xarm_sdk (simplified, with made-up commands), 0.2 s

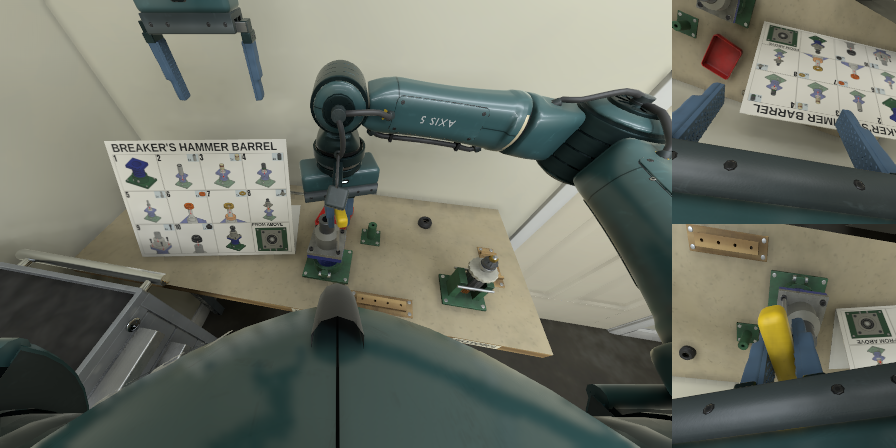R 384 -3 232, 1 0 -100, -19 98 0, 17. L 499 185 407, 0 0 -100, 0 100 0, 110. Base. Head 0 50. Camera 106 0 548, 64 0 -77, 0 -100 0
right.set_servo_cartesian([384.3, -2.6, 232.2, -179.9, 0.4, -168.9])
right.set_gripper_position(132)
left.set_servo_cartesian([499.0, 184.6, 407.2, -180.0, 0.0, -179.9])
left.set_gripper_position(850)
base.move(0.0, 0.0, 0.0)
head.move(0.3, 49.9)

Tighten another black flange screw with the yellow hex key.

right.set_servo_cartesian([385.4, -4.5, 232.2, -179.6, -0.3, -140.9])
right.set_gripper_position(2)
left.set_servo_cartesian([498.9, 184.5, 407.2, -180.0, 0.0, -179.9])
head.move(0.2, 49.8)
